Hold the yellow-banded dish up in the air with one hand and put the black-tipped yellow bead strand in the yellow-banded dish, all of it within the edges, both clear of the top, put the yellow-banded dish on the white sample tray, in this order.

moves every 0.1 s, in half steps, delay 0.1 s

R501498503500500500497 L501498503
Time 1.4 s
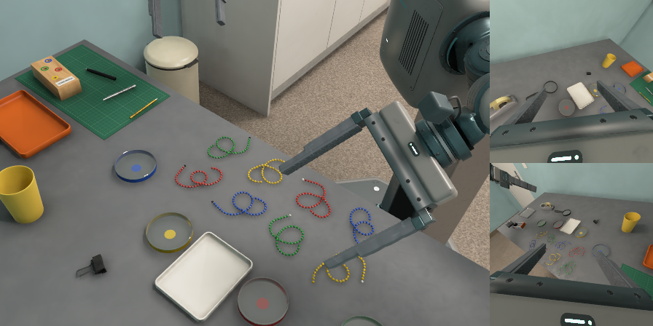C547 R478626462510561422407534514128e498644569 L526624347424564487460470587128e654601325

R507504498 L498502506500502500500
R515512495499498502490 L489512513497506501500
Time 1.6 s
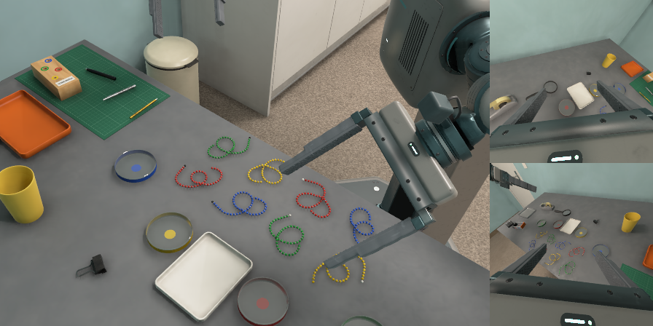C547 R478626462510561422407534514125e498644569 L526624347424564487461470587128e654601325

R533530483498496506500 L471528525495512502500
R551548473498494510490 L452548541490522505496
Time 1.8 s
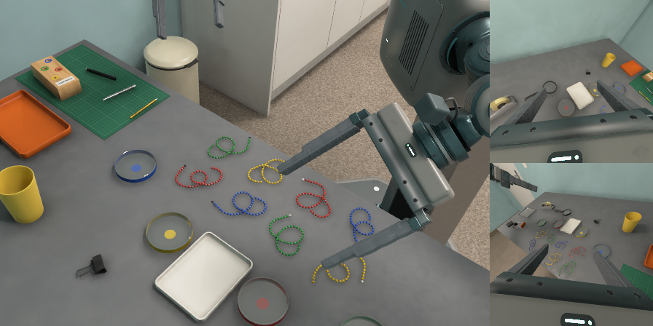C547 R480628461510561422407533513115e498646569 L524626348423563489463471588128e652602324

R567566460497492514500 L436566554487528506500
R578576454496490516489 L426578561487534506500
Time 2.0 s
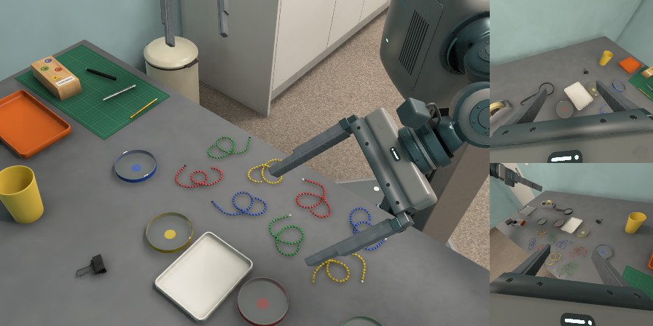C547 R485633458510561422405530512105e499650569 L519631352422562492470474592124e648604323

R584582451495490517500 L422584566487536506500
R586582450495488517489 L420584567484536507497
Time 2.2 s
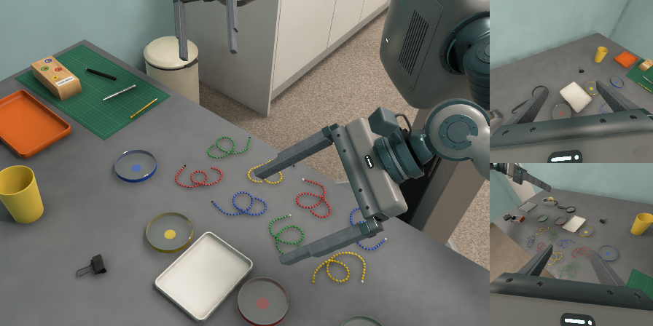C547 R491639454509561421404525509094e501655568 L512638357421561498480477595124e641608321

R589584449495488517500 L419584569484536507500
R589584449496488516489 L419586569484536507500
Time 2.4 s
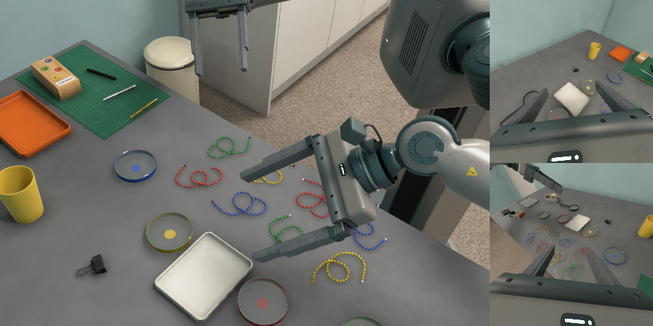C547 R498647449508560421402520505083e503661566 L505645362420560503490481598121e633614319

R589584449496490516500 L419586569484536507500
R589584449496490516489 L419586569484536507497
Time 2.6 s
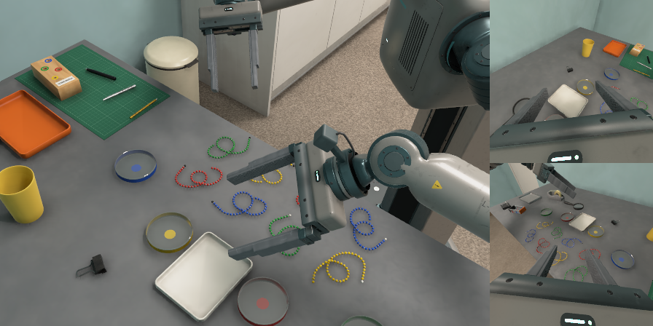C547 R505654445508560420401516502072e506667564 L498652367420559509501485599121e626620318

R589584449495488517500 L420584567484536507500
R588584451495488517492 L420586567486536507500
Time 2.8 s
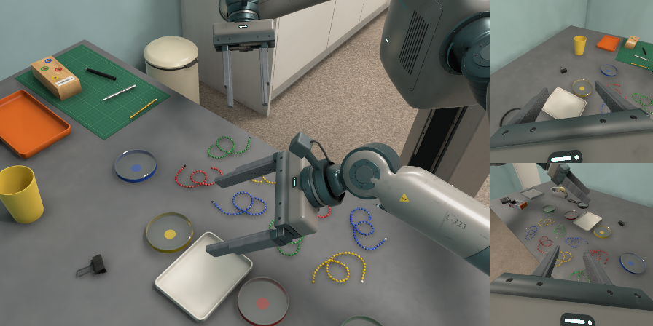C547 R512661441507559420401511499061e508673562 L491660373420558515511490599118e618627318

R584580451496488516500 L425582565486534507500
R578574455497490514497 L430576563486532507500
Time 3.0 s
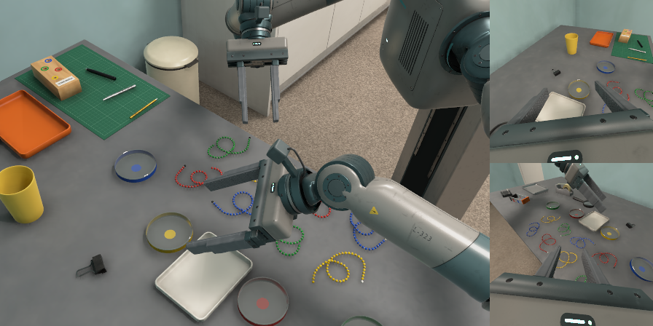C547 R519668437507559419400506496053e512678559 L485667378421557521521494597118e611634319

R564560463496492511500 L443562551489526506500
R549542474496494509500 L459546538492520503500
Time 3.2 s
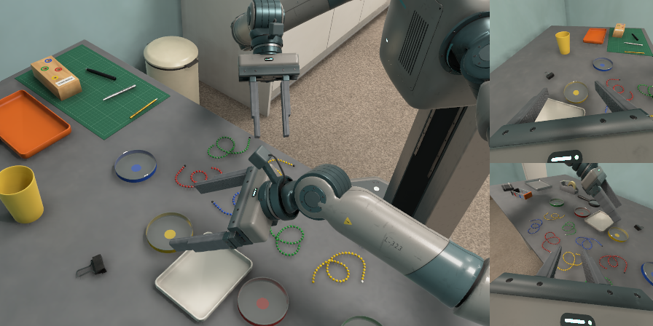C547 R525674433507558419400503493050e515683557 L479673382422556526530498595118e605639321

R529526486 L476526523495512502500
L489510513
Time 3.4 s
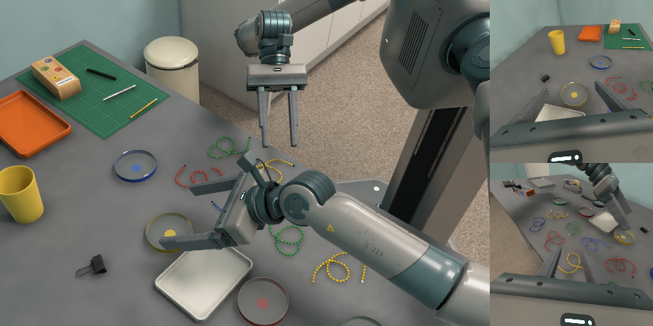C547 R528676431507558419400500492050e517686555 L477676384422556528534499594118e602641322

hold
R504500501 L500498504
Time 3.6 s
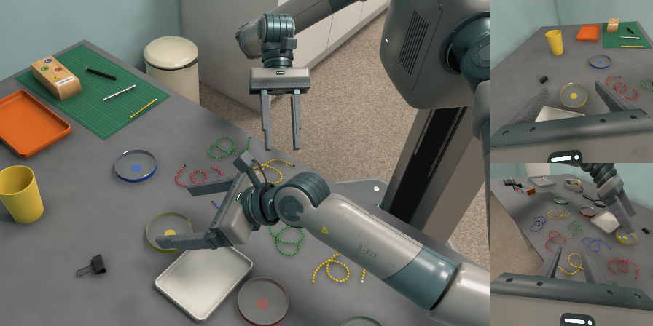C547 R528677431507558419400500492050e517686555 L476676385423556529535500594118e601642322

hold
hold
hold
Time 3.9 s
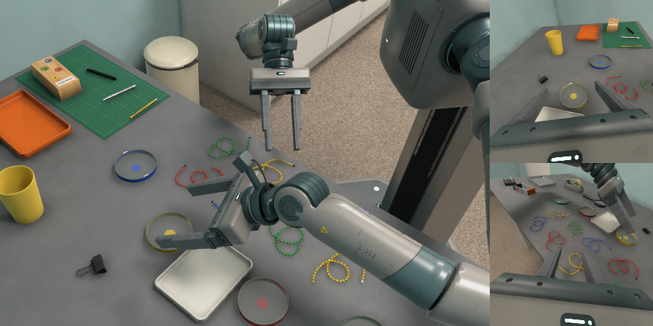C547 R529677431507558419400500492050e517686555 L476676385422556529535500594118e601642322

hold
R503496503 L503496503
hold
L503496503
hold
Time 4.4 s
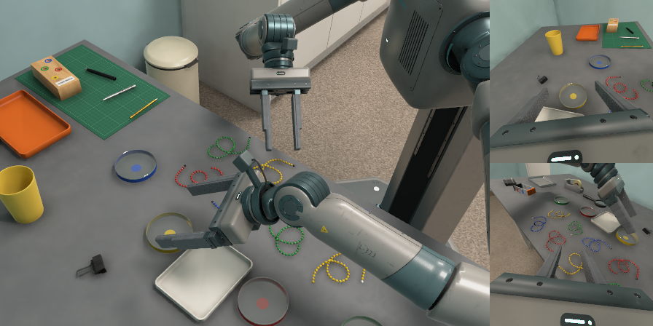C547 R529677431507558419400500492050e517686555 L476676385423556529535500594118e601642322

hold
R501508498500500500495 L496506505500500500495
R501520492 L489518506
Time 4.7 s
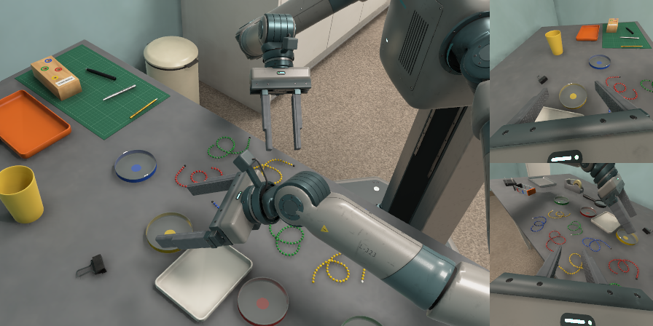C547 R529677431507558419400500492050e517686555 L476676385422556529535500594118e601642322

R504538480500500500495 L479536511500500500495
R504552474 L473550513500500500495
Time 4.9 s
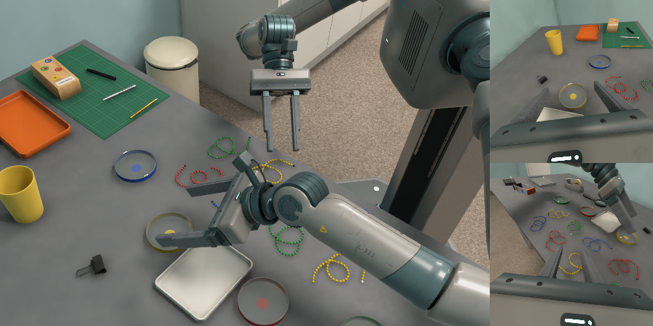C547 R529679430507558419400500492041e518688555 L475678386423556529535500594111e600644323

R504554474500500500495 L474552511500500500495
R503550482 L481548510500500500496
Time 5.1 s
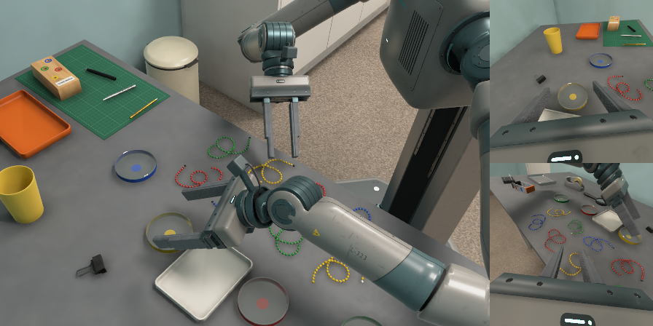C547 R529683428507558419400500492036e521691554 L472682387423556529535500594106e597647324

R502540490499500502495 L489538506
R502534494 L496532505
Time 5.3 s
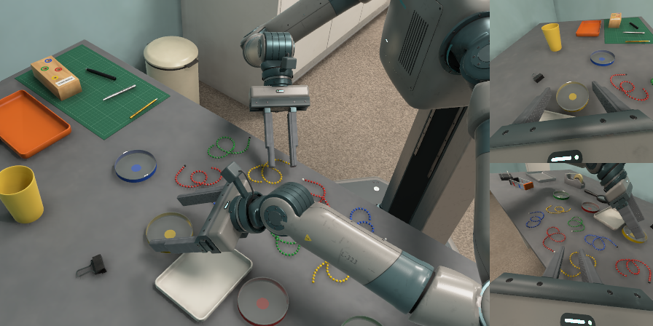C547 R529688426507558419400500491031e522692554 L471686387423556529535499594104e596649325

R503524499500500500495 L499522504
R502516501 L499514502
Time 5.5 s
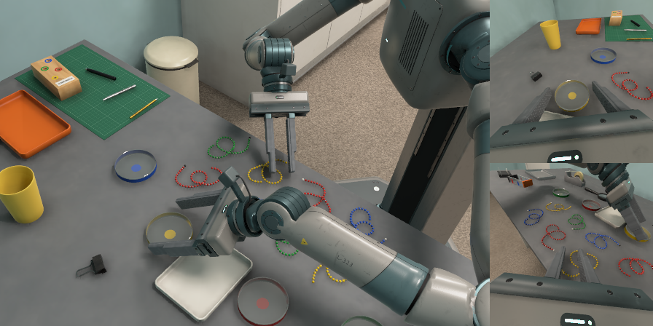C547 R529690425507558419400500491026e524694554 L470689387423556529535499594104e596650325

R502508501500500500496
L501502503
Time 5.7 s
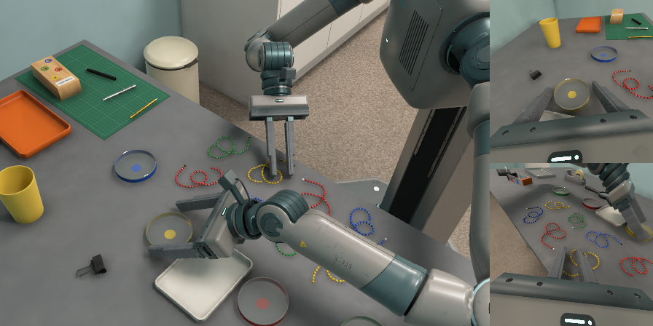C547 R529692425507558419400500491022e524694554 L470690387423556529535500594104e596650326

L501500503
R502502501500500500495 L501500503500500500494
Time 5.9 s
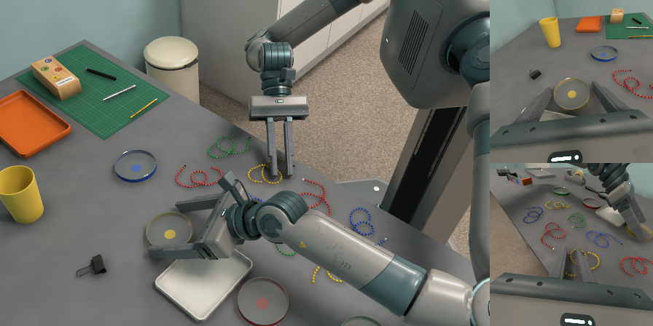C547 R529692425507557418400500491022e524694554 L470691387423556529535500594104e596650326

hold
hold
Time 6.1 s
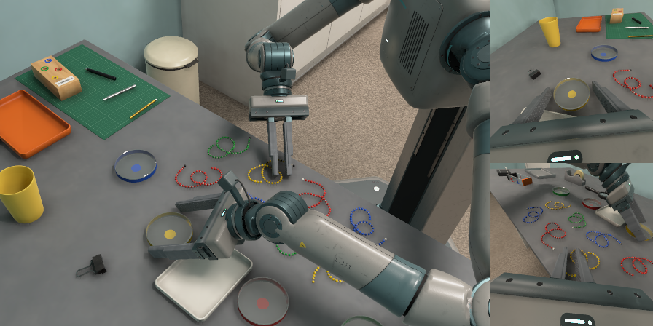C547 R529691425507557418400500491017e524694554 L470691387423556529535499594098e596650326

hold
R501502503502500501495 L502496501498500499495
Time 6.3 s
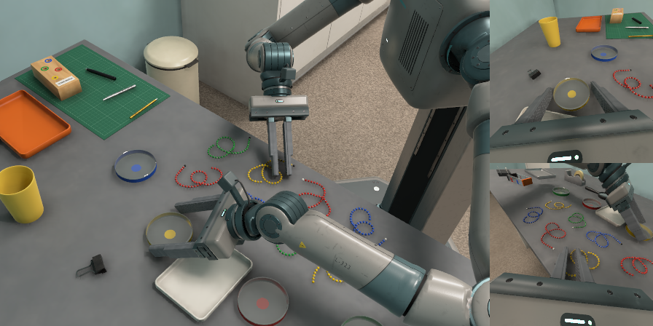C547 R529691425507557418400500491017e524694554 L470691387423556529535499594098e596650326

hold
R502502501500500500496 L501496503500500500495
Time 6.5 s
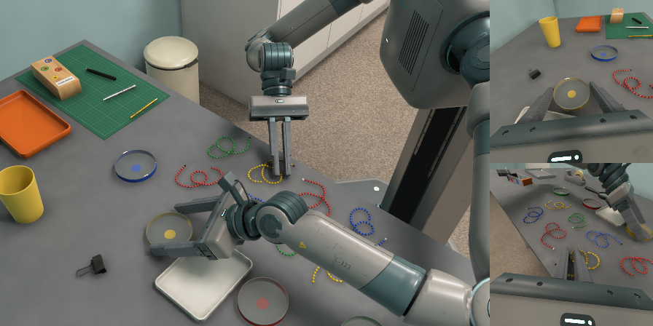C547 R529692425507557418400500491012e524694554 L470691387423557529535500594093e596650326

L501498503
R499502502500502500497 L499498502500500500495
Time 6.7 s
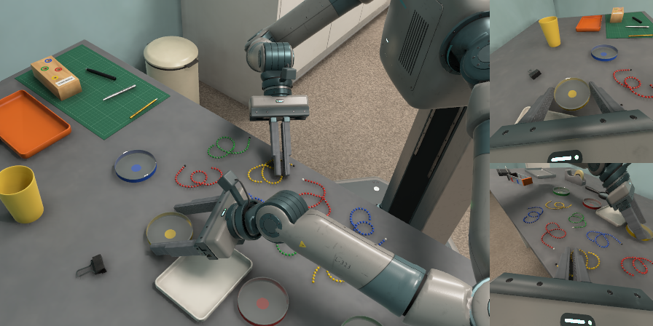C547 R529691425507557418400500491008e524694554 L470691387423557529535500594089e596650326

hold
R502502501502500501497 L501498503499500502495
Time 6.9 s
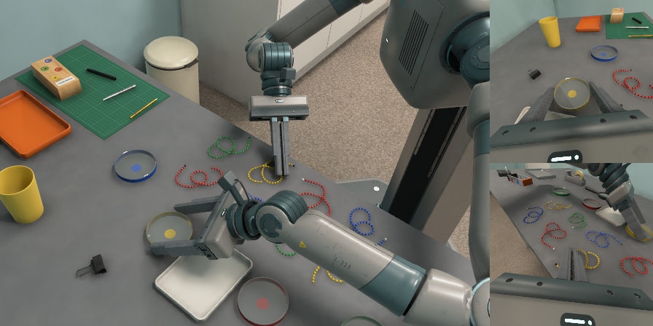C547 R529691425507557418400500492004e524694555 L470691387423557529535500594089e596650326

L501498503499500502504
hold
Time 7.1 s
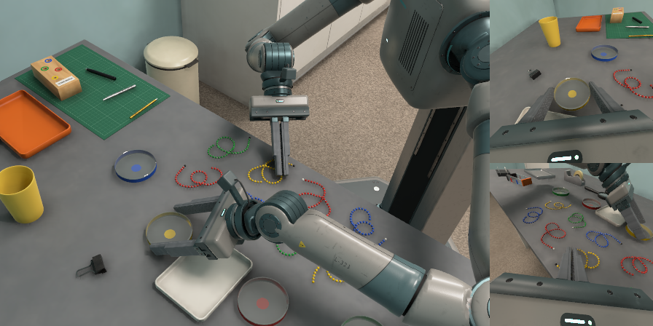C547 R529692425507557418400500492003e524694554 L470691387423556529535500594089e596651326

R502502501500500500504 L502498501500500500500
hold
hold
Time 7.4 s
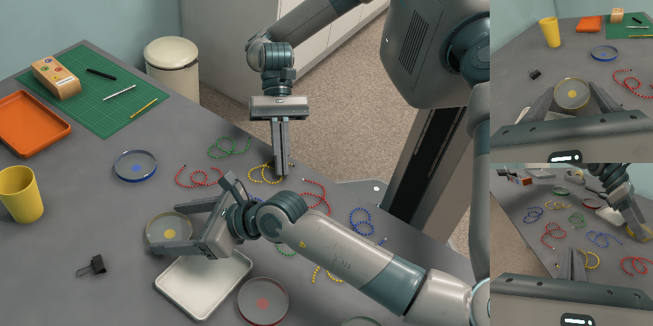C547 R529692425507557418400500491003e524694554 L470691387423556529535500594089e596650326

hold
hold
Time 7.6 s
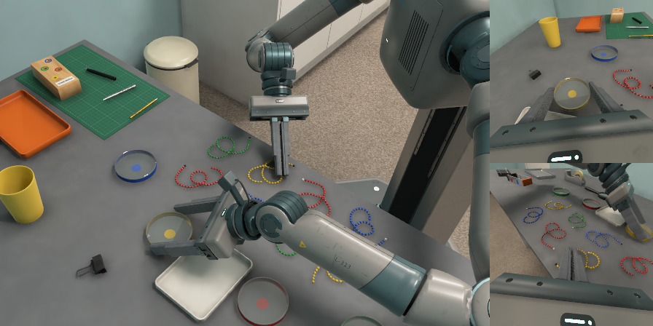C547 R529691425507557418400500492003e524694555 L470691387423557529535500594089e596650326

L501498503
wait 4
R502496501 L501496503
R502486501 L501494503
R502470501 L501488503
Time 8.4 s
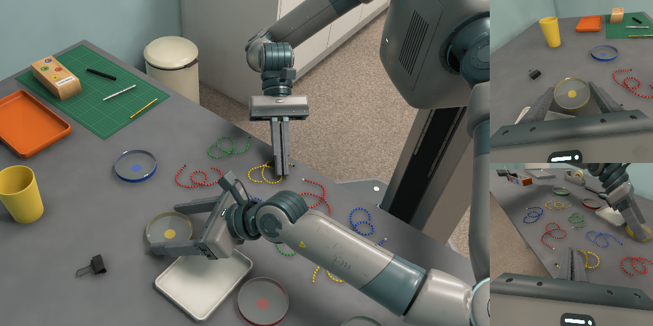C547 R529691425507557418400500492003e524694554 L470691387423557529535500594089e596650326

R501450503 L502482501
R501430503 L502474501
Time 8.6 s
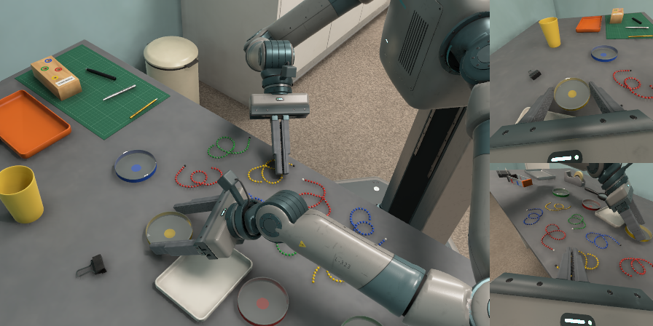C547 R529688425507557418400500492003e522693553 L470690387423556529535500594089e596650326

R501414503 L502470501
R499396502 L502466501
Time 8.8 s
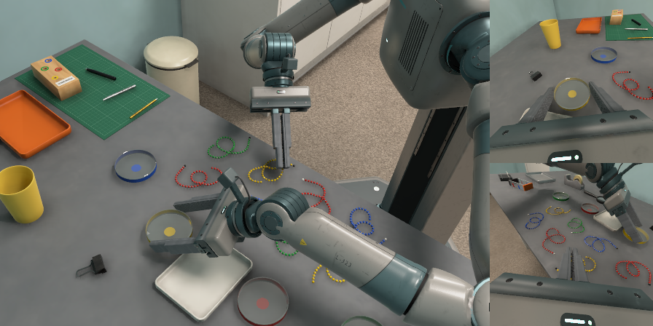C547 R529682425507557418400500492003e519690551 L470687387423556529535500594089e596649325

R496384500 L503466503
R490372498 L507466505
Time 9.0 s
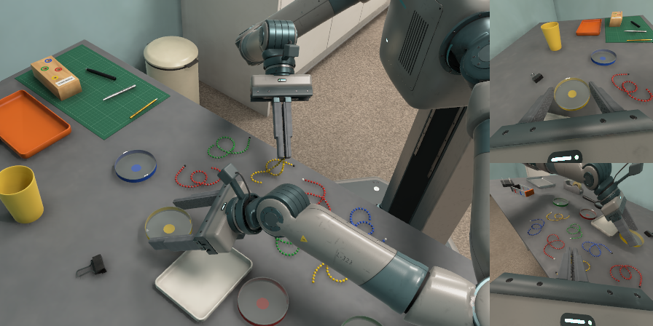C547 R529673425507557418400500492003e515685548 L470685387423556529535500594089e596648325

R484368496 L510466508
R474368494 L518468516500502500500
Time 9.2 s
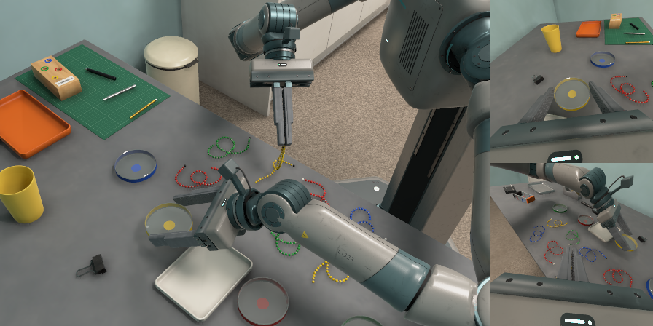C547 R527662425507558418400500492003e509677544 L471682388423556529535500594089e596647325

R467372491500500500500 L525472523
R455376489 L535476531500504500500
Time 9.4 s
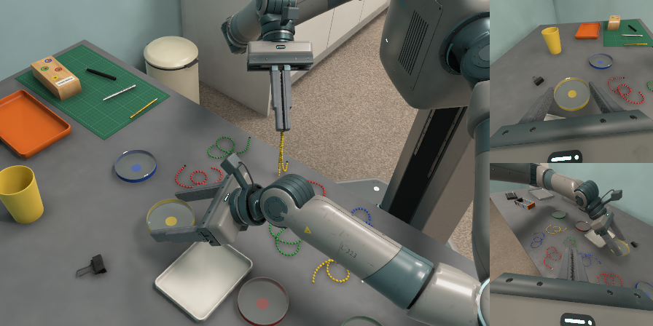C547 R525652424507558419400500492003e505669540 L472680389423557529535500594089e596646324

R446376485 L541478538500506500500
R438380482 L544480541
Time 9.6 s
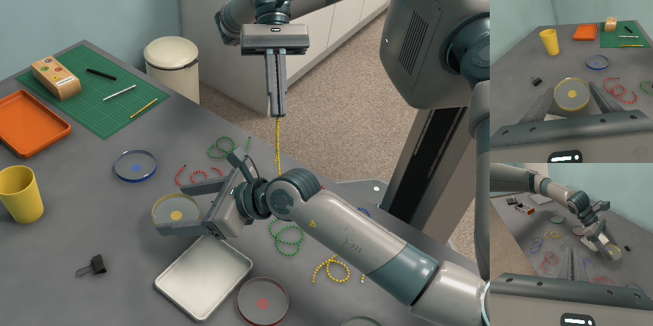C547 R520642423507558419400500492003e501661537 L475679392423557530536500593089e597645324

R435382481500500500500 L546480542500506500500
R432392475 L547480540500506500500
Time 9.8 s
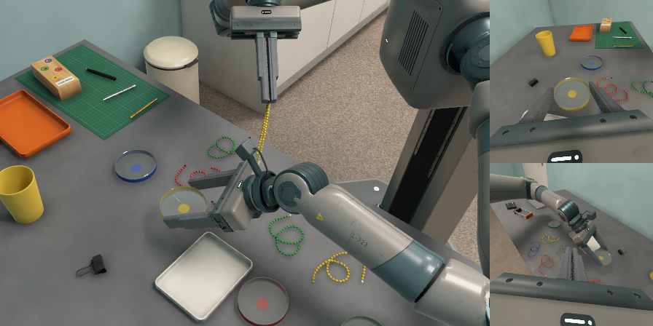C547 R515632421507558419400500491003e498652534 L479677395424556531538500593089e598644323

R432404471e480418462 L547482540500506500500
R435420464e488430454 L546482542500506500500
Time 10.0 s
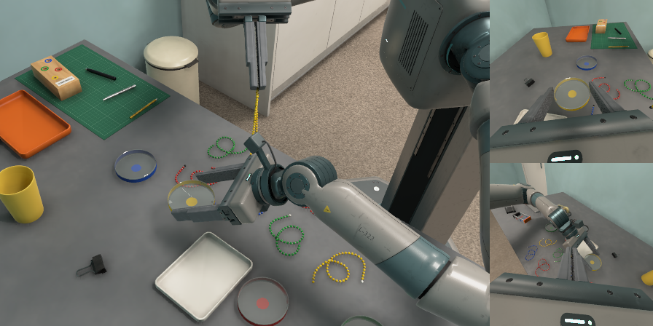C547 R509624418508558419400501491003e496645531 L482676398424556532539500592089e599644323

R439436459499502502500e492440454 L544482541
R444452456e496456460 L541482538500504500500
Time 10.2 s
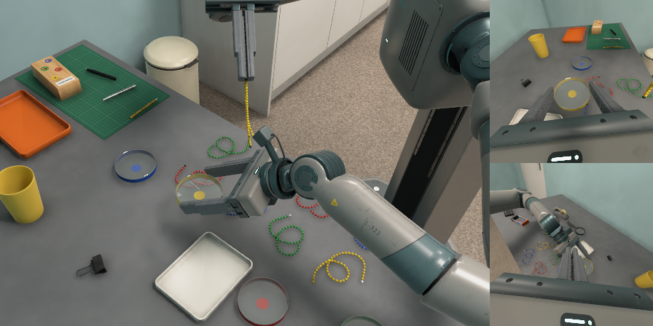C547 R504618415508559419400501491003e495640528 L486674401424556533540500592089e600643323

R450468457e499466463 L537484532500504500500
R460482460e502476462 L530486527500504500500
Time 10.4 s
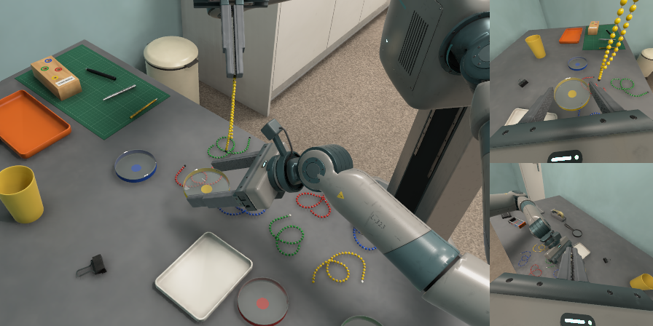C547 R499615411507559419400500491003e495636525 L489673404425556534541500591089e601643323

R468492466 L524490522
R478498474 L517492517
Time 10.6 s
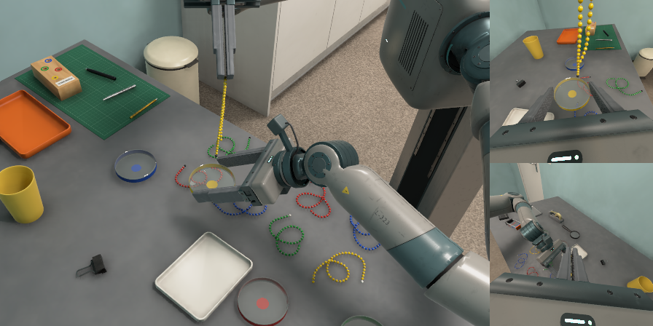C547 R496615408507559419400500492003e495635522 L491672406425557535542500591089e601643323

R486500482 L513492511500502500500
hold
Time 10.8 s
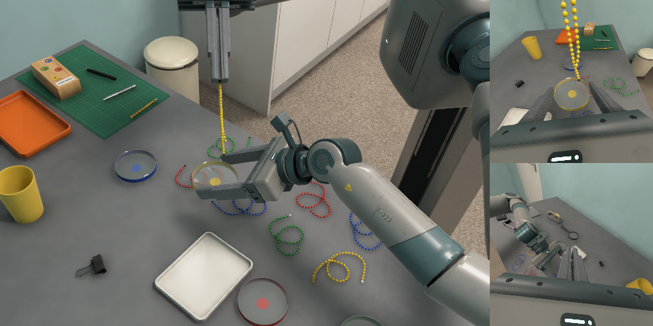C547 R495615406507558419400500492003e495634521 L492672407425557535542500591089e601643323

hold
hold
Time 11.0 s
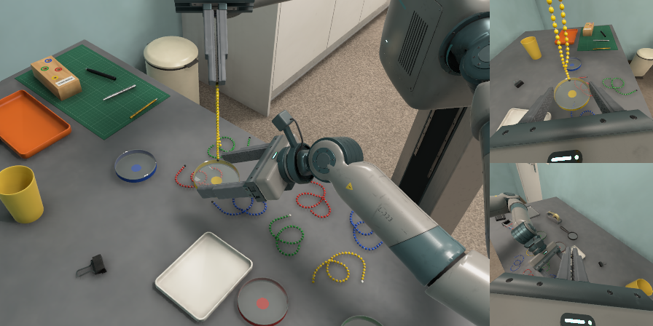C547 R494615405507558419400500492003e495634520 L492672407426557535543500590089e601643322

hold
hold
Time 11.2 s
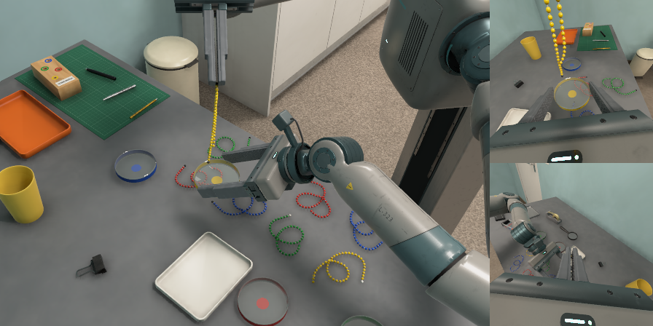C547 R494615405506558419400500492003e495634520 L492672407426557535543500590089e601643322

hold
hold
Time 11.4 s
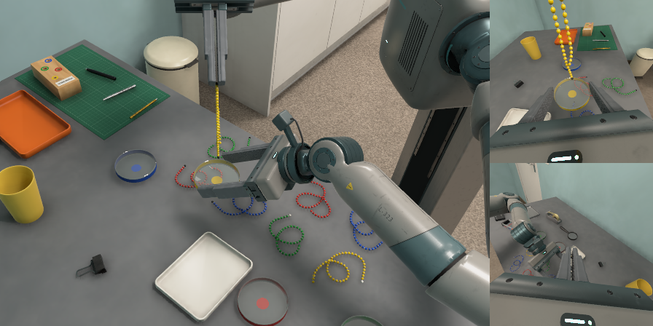C547 R494615405506558419400500492003e495634520 L492672407426557535543500590089e601643322

hold
hold
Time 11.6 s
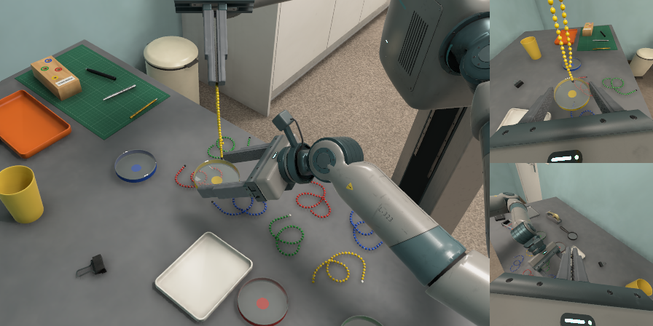C547 R494615405506558419400500492003e495634520 L492672407426557535543500590089e601643322

hold
hold
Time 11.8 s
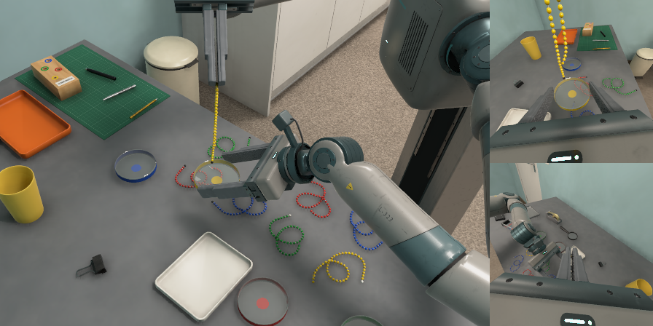C547 R494615405506558419400500492003e495634520 L492672407426557535543500590089e601643322

hold
hold
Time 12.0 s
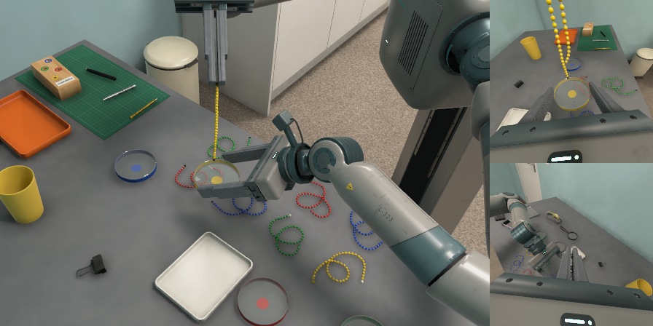C547 R494615405506558419400500492003e495634520 L492672407426557535543500590089e601643322

hold
R501508503
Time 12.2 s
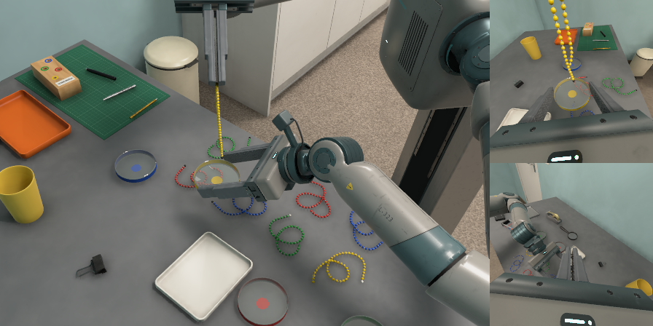C547 R494615405506558419400500492003e495634520 L492672407426557535543500590089e601643322

R501520503
R501544503
